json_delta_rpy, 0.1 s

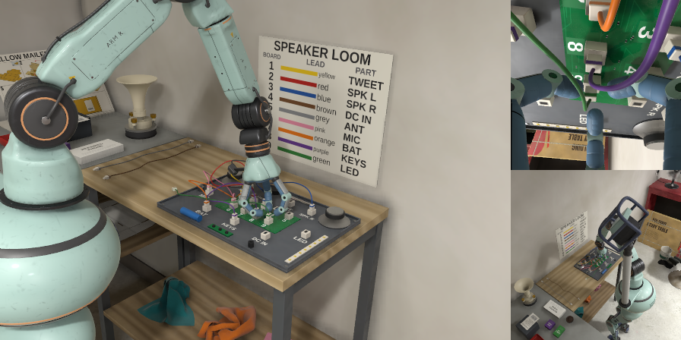R 412 -215 31, -3 -28 -96, 92 -39 8, 30, tips 0 -21 132, 18 10 133, -24 13 135. Base. Camera -412 -900 603, 69 61 -39, 67 -74 2

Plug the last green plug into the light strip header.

{"arm": {"position": {"x": 0.1, "y": -0.2, "z": 2.4}, "grip": 0.18, "middle": {"middle_x": 1.5, "middle_y": -0.5, "middle_z": 0.3}}}
